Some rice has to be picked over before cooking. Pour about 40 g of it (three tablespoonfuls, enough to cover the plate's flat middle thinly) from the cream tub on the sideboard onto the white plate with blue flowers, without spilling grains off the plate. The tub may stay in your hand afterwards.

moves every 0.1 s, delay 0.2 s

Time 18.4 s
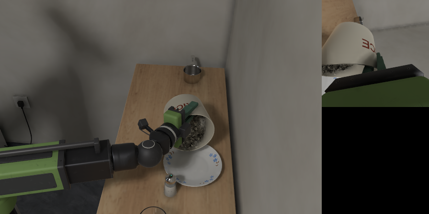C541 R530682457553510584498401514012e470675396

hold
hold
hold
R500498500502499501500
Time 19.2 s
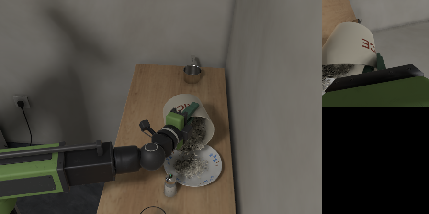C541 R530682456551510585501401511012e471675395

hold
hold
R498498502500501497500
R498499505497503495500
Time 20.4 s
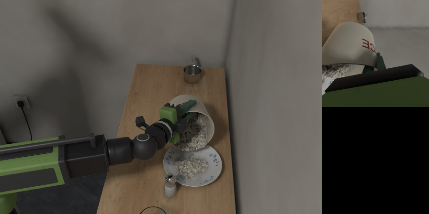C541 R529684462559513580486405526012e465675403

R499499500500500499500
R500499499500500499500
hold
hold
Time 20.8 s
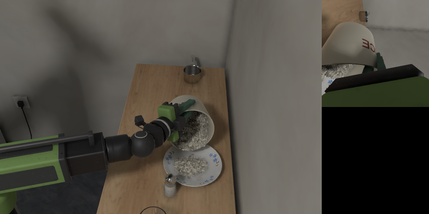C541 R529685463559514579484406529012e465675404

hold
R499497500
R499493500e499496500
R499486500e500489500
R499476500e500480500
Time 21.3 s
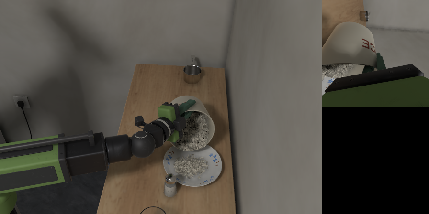C541 R529685463559514579484406529012e465675404

R500468499e500474499
R500461499e500470499
R500461499e500469499
R499462500e499469500
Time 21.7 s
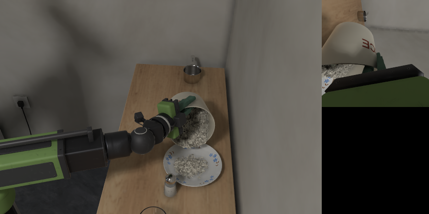C541 R529680463560514579483406529012e464670404

R499463500e499469500
R499465500e500469500
R500470499e500469500
R500478499e501476500
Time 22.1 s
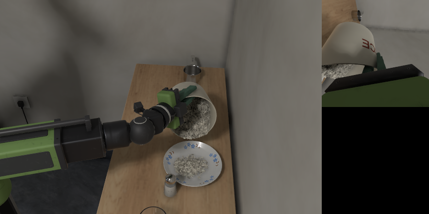C541 R529669463560513579483406528012e464660404

hold
hold
hold
hold
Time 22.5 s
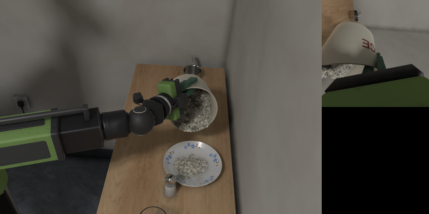C541 R529662463559514579484406529012e465652404

R498500502499500499500
R498503505497499499500
R496509511494498499500
R494516518490496498500
R490523527486494497500
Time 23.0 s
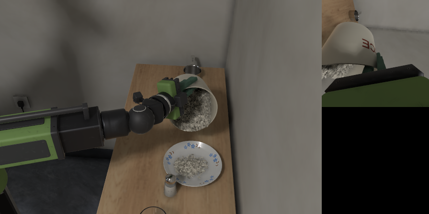C541 R529662463559515579483406531012e464652405

R486529535482493496500
R483532540480491496500
R481533542479490495500
R479532543479490494500
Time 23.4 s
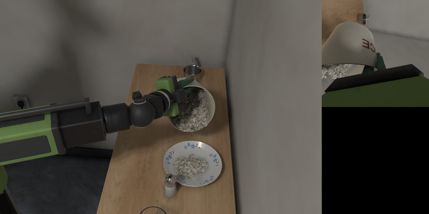C541 R526670472555527579478413545012e465652414

R478530543479489493500
R476529542479489493500
R476527541479488492500
R475526541480488491500
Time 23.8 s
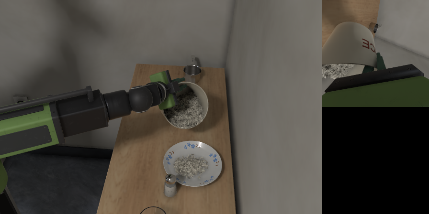C541 R520680486549542576467427561012e463652427

R475524540480488490500
R475521539480488489500
R476520538481488488500
R476517537481488488500
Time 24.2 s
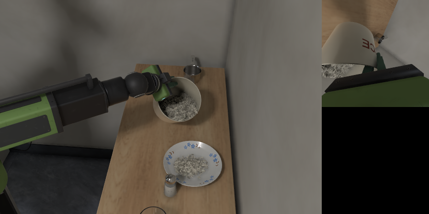C541 R512688499544554572453445570012e460652441

R477516537481488487500
R478514536482488486500
R479511535482487486500
R480509533483487485500
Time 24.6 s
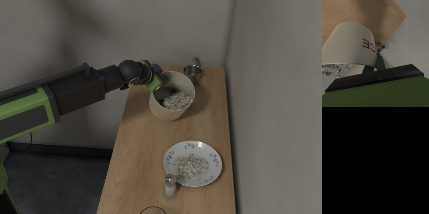C541 R505694511543562565439467572012e455652455

R481507532483488485500
R484505530485489485500
R487502527486490486500
R490501520490492488500
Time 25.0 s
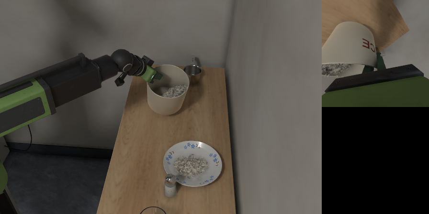C541 R499697522544567559426490567012e449652467

R493500514492494491500
hold
R498499503497499496500
R499499500497500497500
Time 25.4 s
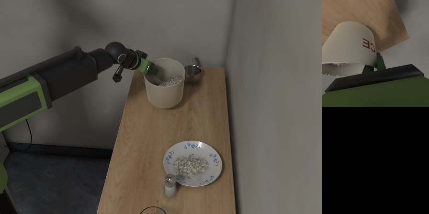C541 R496698528547568556420504560012e446652474

R500498499498500497500
R500499499498500497500
hold
R500499499
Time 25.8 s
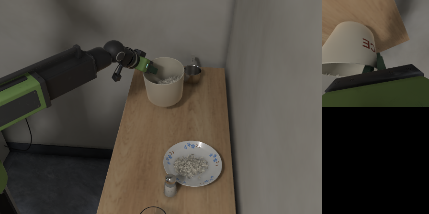C541 R496698529547568555420507560012e446652475

hold
hold
hold
hold
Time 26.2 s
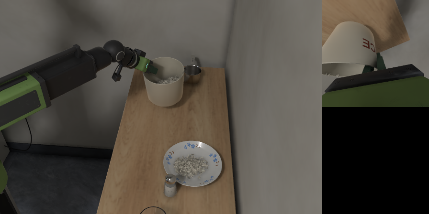C541 R496698529548568555420507560012e446652475

hold
hold
hold
hold
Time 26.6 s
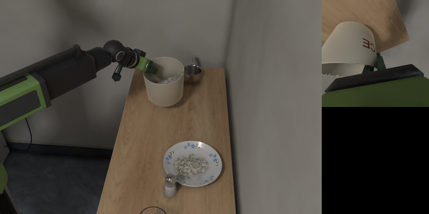C541 R496698529548568555420507560012e446652475

R500499499498500498500
hold
hold
hold
hold
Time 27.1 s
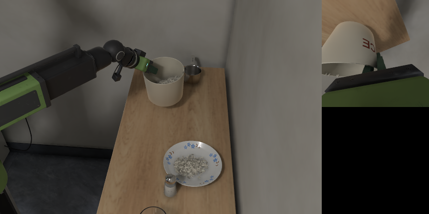C541 R496698529548568555420508560012e446652475

hold
hold
hold
hold
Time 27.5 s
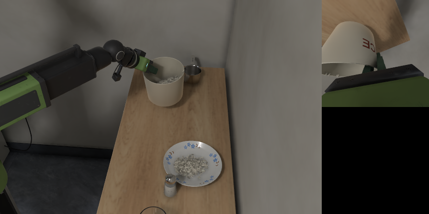C541 R496698529548569555420508560012e446652475

hold
hold
hold
hold
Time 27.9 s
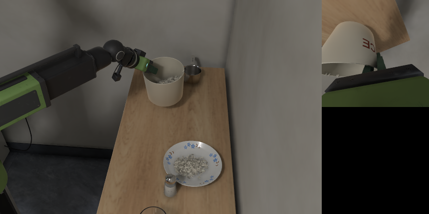C541 R496698529548569555420508560012e446652475

done
